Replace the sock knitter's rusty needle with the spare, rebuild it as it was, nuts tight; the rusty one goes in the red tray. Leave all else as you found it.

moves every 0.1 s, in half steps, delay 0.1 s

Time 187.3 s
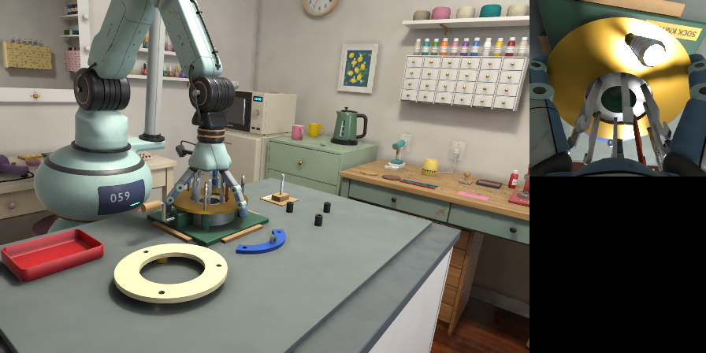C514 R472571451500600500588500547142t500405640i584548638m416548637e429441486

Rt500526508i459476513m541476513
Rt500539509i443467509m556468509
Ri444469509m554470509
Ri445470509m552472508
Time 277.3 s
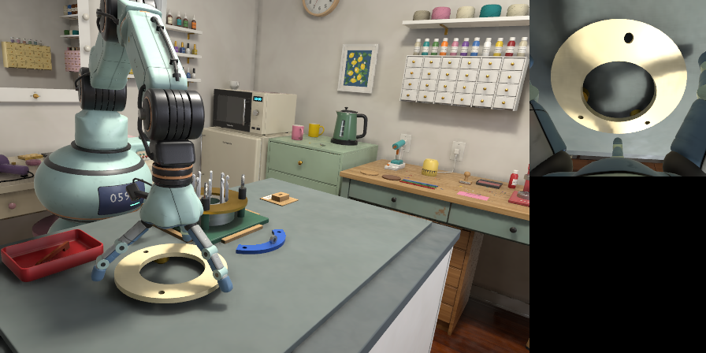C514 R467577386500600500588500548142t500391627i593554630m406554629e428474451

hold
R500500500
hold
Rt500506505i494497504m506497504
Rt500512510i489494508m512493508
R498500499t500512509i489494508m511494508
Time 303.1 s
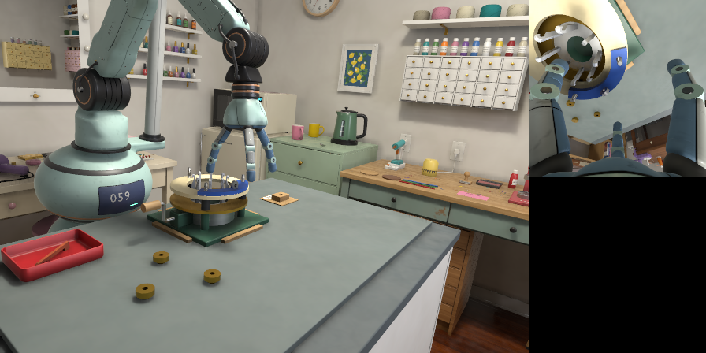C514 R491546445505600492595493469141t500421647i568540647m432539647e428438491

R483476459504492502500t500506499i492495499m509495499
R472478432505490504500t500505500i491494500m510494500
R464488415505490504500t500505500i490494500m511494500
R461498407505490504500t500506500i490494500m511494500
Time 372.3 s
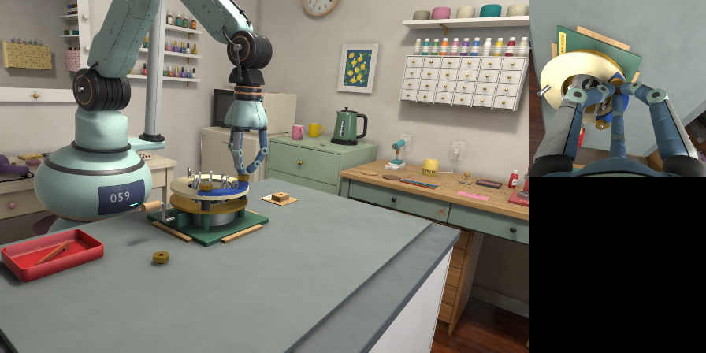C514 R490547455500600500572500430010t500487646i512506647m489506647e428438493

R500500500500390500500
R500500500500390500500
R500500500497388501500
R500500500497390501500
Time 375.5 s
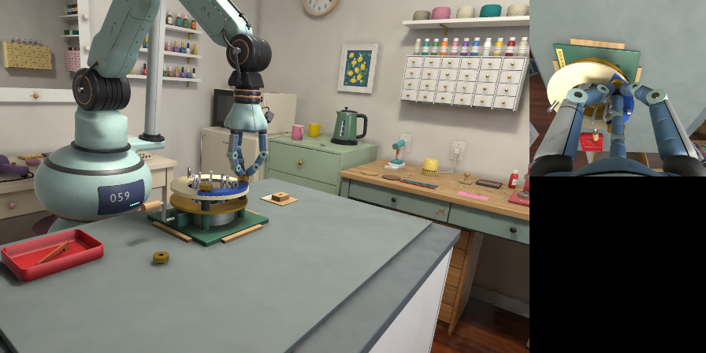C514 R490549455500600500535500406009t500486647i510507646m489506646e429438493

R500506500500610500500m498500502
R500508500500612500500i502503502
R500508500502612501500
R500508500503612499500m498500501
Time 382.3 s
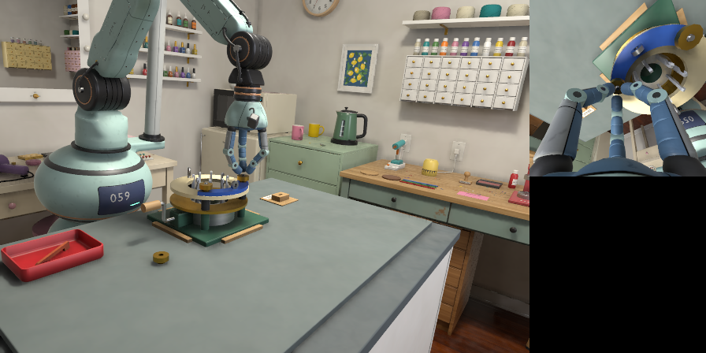C514 R490547455500600500405500531011t500487646i512507647m488506647e428438493

R500500500500454500500t500488500i510505500m490506500
R500500500500412500500
R500500500498390499500i506503500
R500500500498386499500
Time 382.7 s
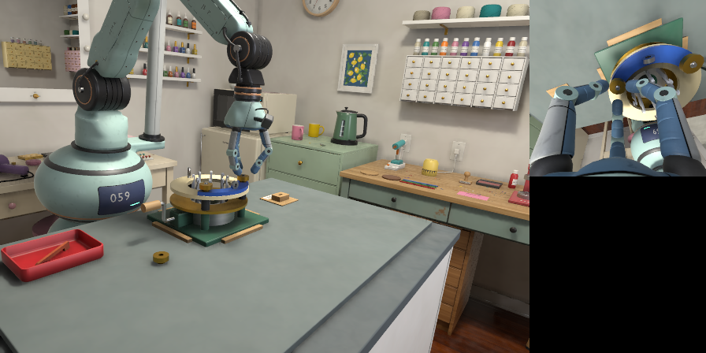C514 R490547455500600500401500487031t500476646i520511646m480511646e429438493

R500500500500388500500
R500500500499384502500
R500500500499386502500
R500500500500384500500
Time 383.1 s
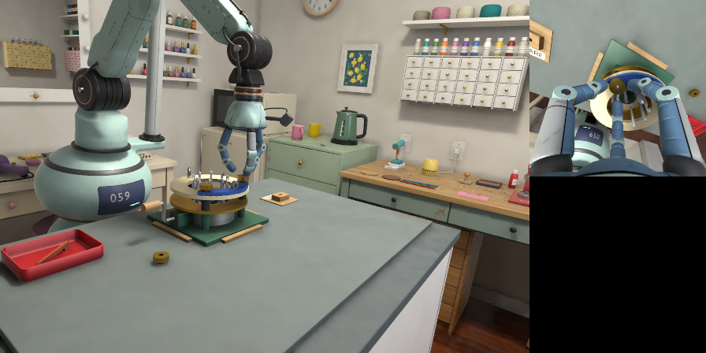C514 R490547455500600500444500417034t500475646i521512646m478512647e428438493

R500500500500388500500
R500500500500388500500
R500500500500386500500
R500500500500386500500
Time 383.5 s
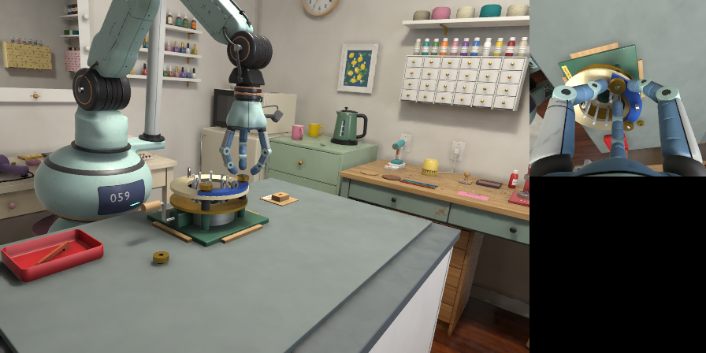C514 R490547455500600500525500403034t500475646i522512646m478512647e428438493

R500500500500386500500
R500500500500386500500
R500500500498386499500
R500504500498394499500
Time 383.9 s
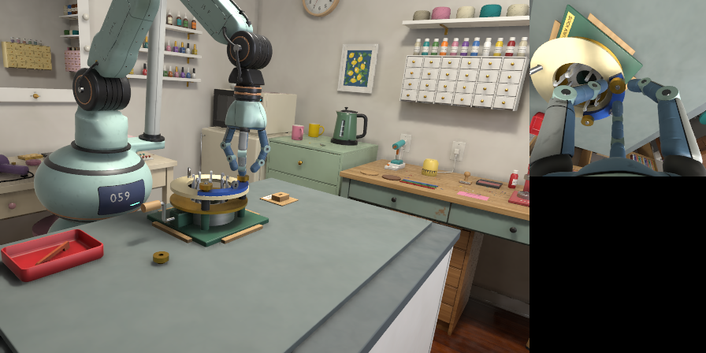C514 R490547455500600500590500455034t500475646i522512646m478512647e428438493

R500518500499434502500
R500532500
R500526500500496500500
hold
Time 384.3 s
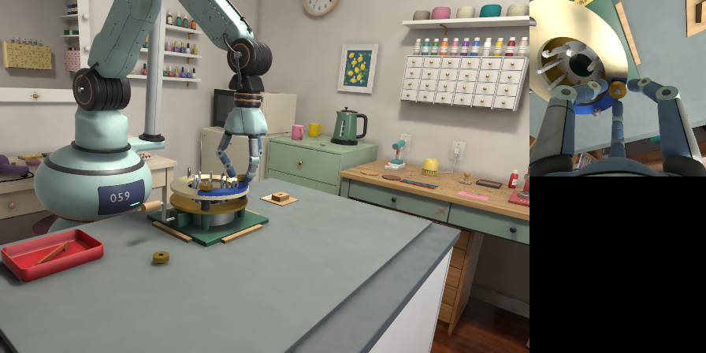C514 R491552455500600500600500494034t500475646i522512646m478512647e430439492

hold
hold
Rt500504500i496498500m504498500
hold
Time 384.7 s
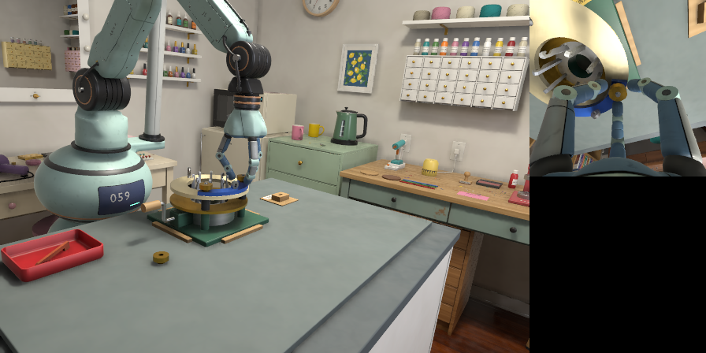C514 R490552455500600500600500494034t500475646i521512646m478512647e430439492

Rt500504500i496498500m504498500
Rt500504500i496498500m504498500
Rt500504500i496498500m504498500
Rt500499500i500499500m505498500
Rt500509496i488493494m512493494
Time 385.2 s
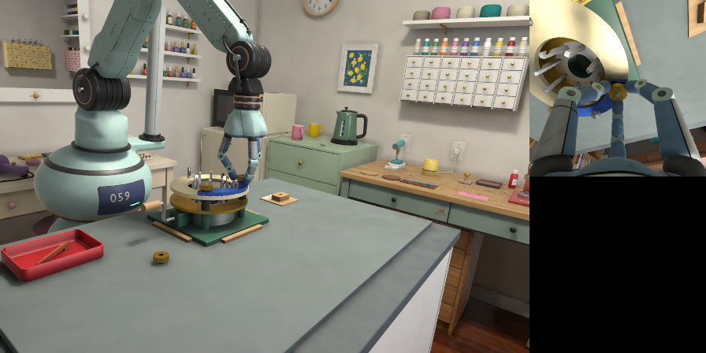C514 R490552455500600500600500494024t500480647i517510647m483510647e430439492

R500500500500506500500t500519491i476486485m523487485
R500500500500530500500t500520489i475486483m524486483
R500500500500558500500t500518491i477487485m521488486
R502498501500570500500t500518490i475487484m522487485
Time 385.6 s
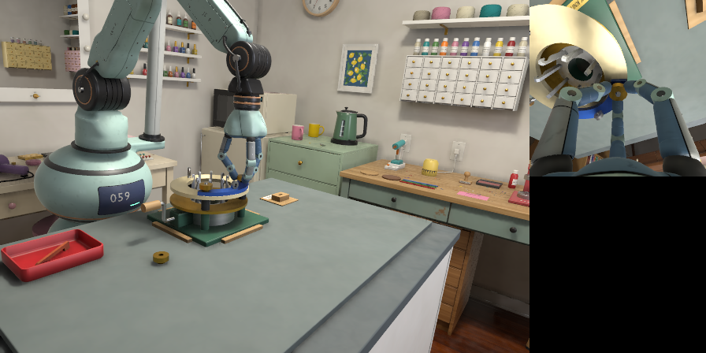C514 R490552454500600500598500479020t500482646i517509646m485508646e430439492

R502498501500572500500
R502498501500572500500t500519490i473486483m524486484
R502498501501572498500t500522488i470485480m526485481
R502498501501574498500t500525486i467486477m527481478
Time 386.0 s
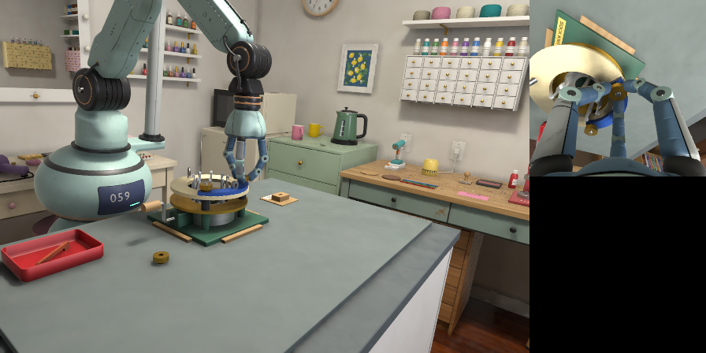C514 R490552455500600500573500432020t500481646i517506646m486511646e430440492

R500498500500574500500t500524486i467489478m527479478
R500498500500572500500i466492478m525476478
R500496500500568500500i465494478m523474478
R501496498500544500500
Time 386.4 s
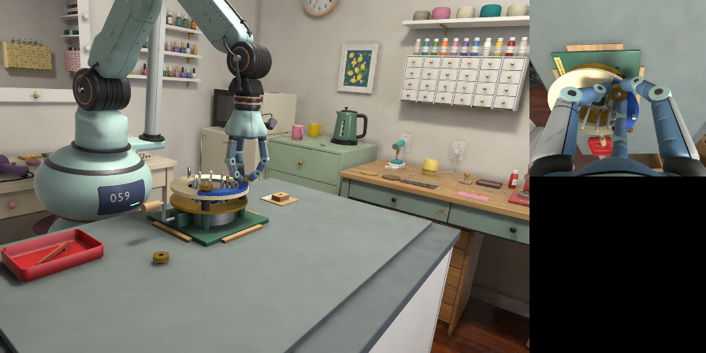C514 R490552455500600500528500404019t500483645i518502645m489514645e430440492

Ri464495478m523472478
Ri464497478m522471478
hold
Rt500518491i471495483m521478483
Rt500506497i490498496m507492496
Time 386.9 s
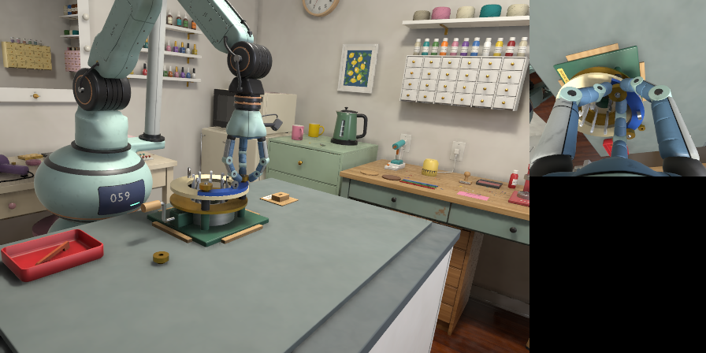C514 R490552455500600500515500401020t500482645i518502646m488514646e430440492

Rt500499500i501500500m499501500
Rt500497500i502502500m497502500
R500496500t500496500i503503500m496502500
R500482500
R499470502t500499500
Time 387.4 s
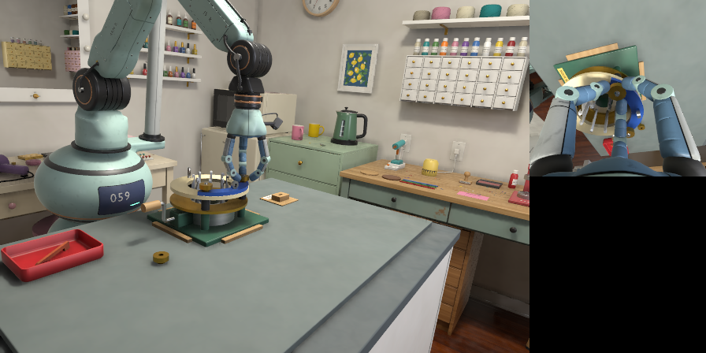C514 R491551455500600500515500401027t500478646i521504646m485516646e430439492

R499476502i502505500m496499500
Rt500499500i501506500m496498500
Rt500498501i500506501m496497501
hold
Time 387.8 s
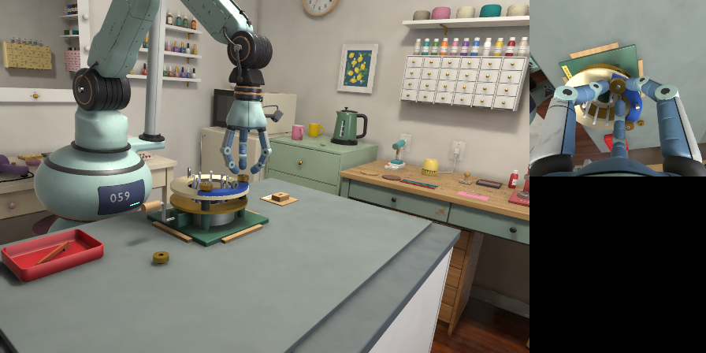C514 R490547455500600500515500401031t500477646i522509646m481514646e428438493

Rm498499500
R500496500i500501500
R497488497500494500500
R488476479500456500500
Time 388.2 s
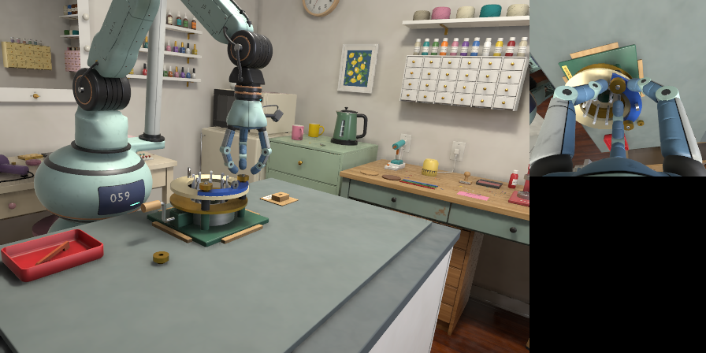C514 R490547455500600500515500401034t500475647i522512647m479513646e428438493

R476466456500414500500
R464474435500396500500
R454488422500394500500
R451500414500392500500
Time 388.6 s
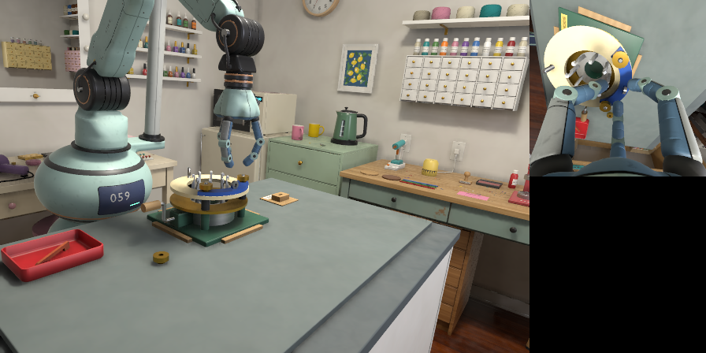C514 R484541444500600500570500428034t500475647i522512647m479513646e425437491

R451508414497392501500
R451516416497392501500
R452520417497392501500
R452528417497390501500
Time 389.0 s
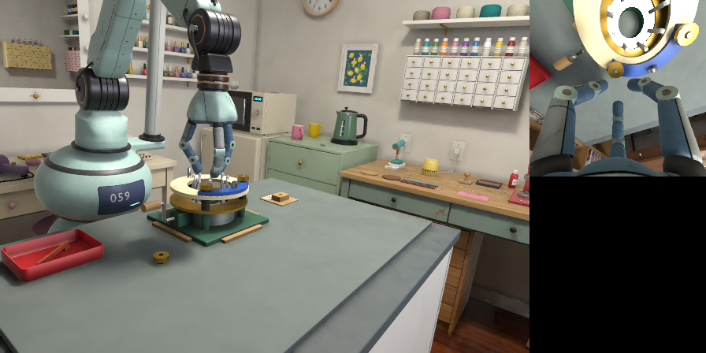C514 R474543426500600500600500499034t500475647i522512647m479513646e422439483

R454534422497392501500
R455544425499390502500
R462552430497392501500
R466562440498394499500
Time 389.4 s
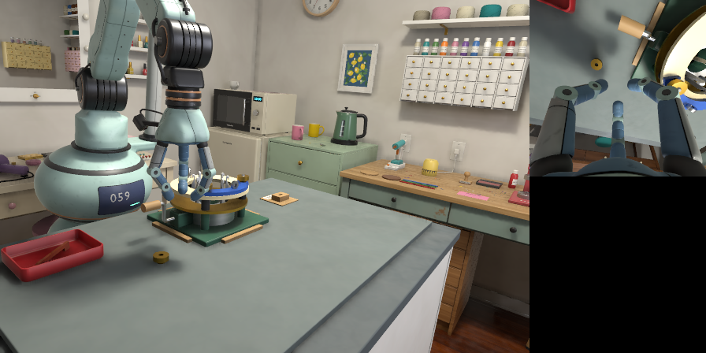C514 R465552409500600501569499572034t500475647i522512647m479513646e421446472

R472568452497394501500
R483566470497394501500
R491558485497400501500
R496532494498438499500
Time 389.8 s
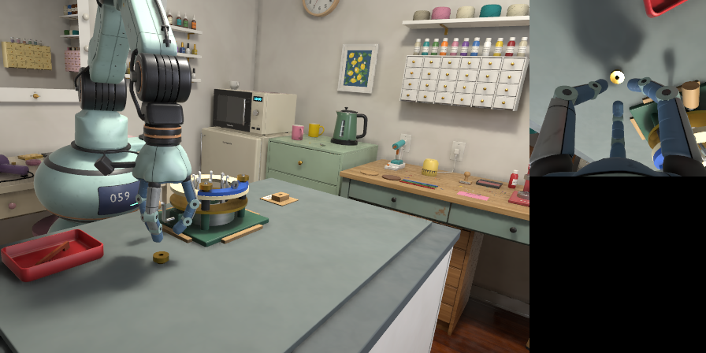C514 R460566400500600500498500600034t500475647i522512647m479513646e422455462

R498510499500476500500
hold
R502500501
hold
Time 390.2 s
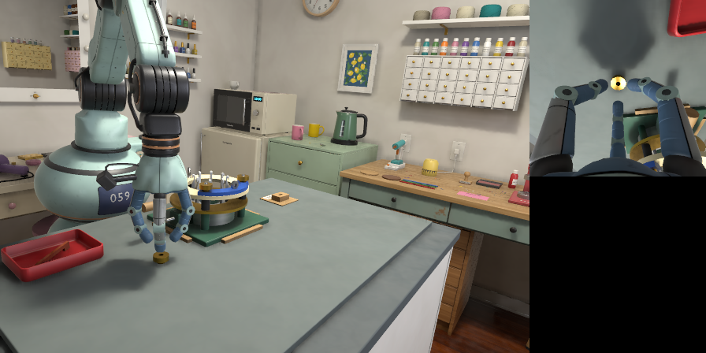C514 R459568399500600500479500598034t500475647i522512647m479513646e423457461

hold
hold
R500508500
R497514501
R497520501
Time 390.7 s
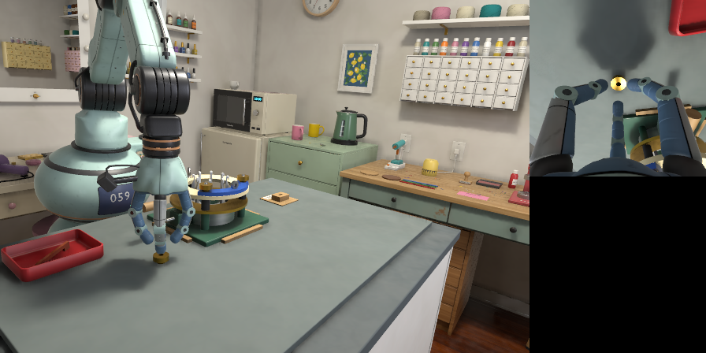C514 R459569399500600500479500598034t500475647i522512647m479513646e423457460

R500520500
R500522500
R500520500
R500516500
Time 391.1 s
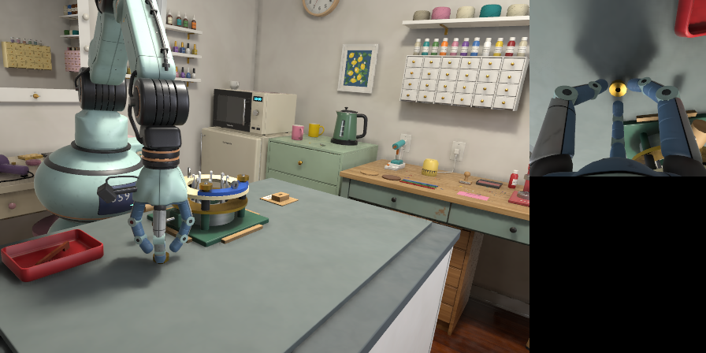C514 R459574400500600500479500598034t500475647i522512647m479513646e424459459

R500510500
R500506500
hold
hold
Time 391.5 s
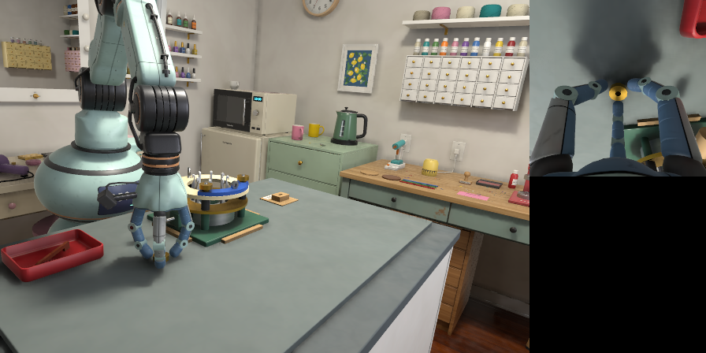C514 R459576399500600500479500598034t500475647i522512647m479513646e424460458

hold
Rt500508500i493497500m506496500
hold
Ri494497500
Ri496498500m505497500
Rt500504498i494496498m507495499
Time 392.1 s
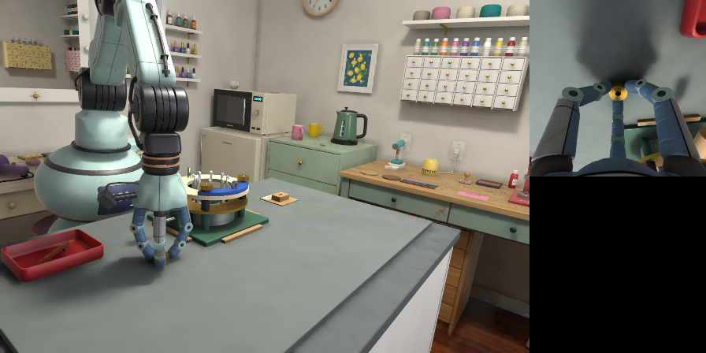C514 R459576399500600500479500598024t500481647i518510648m482511647e424460458

Rt500506498i492495497m509493498
Rt500508497i490494496m511493496
Rt500509496i488494494m512492494
Rt500510495i487493493m513492492
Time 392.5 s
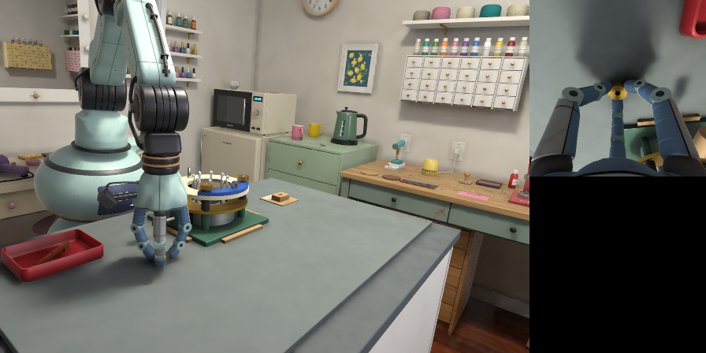C514 R459576400500600500479500598022t500481647i517509648m483509648e424460458

hold
R500500500
hold
hold
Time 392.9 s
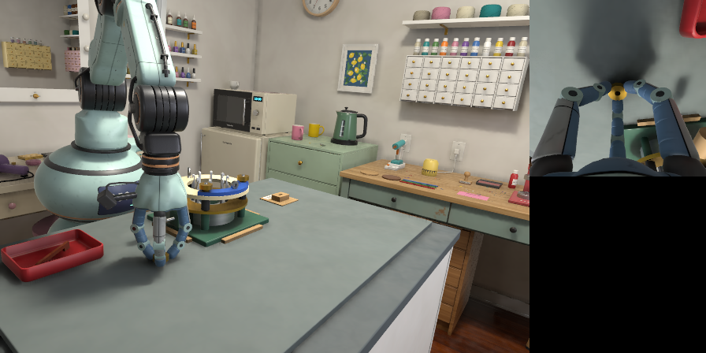C514 R459576400500600500479500598021t500481647i516509647m484509647e424460458

R500494500
R500486500
R500468500
R499450502
R499428506498494499500
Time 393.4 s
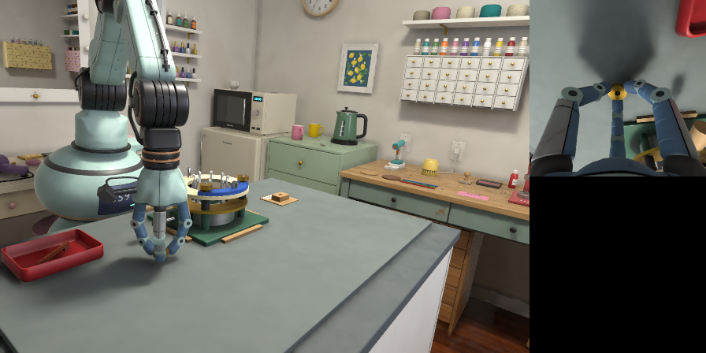C514 R459573400500600500479500598021t500481647i516509647m484509647e423459459

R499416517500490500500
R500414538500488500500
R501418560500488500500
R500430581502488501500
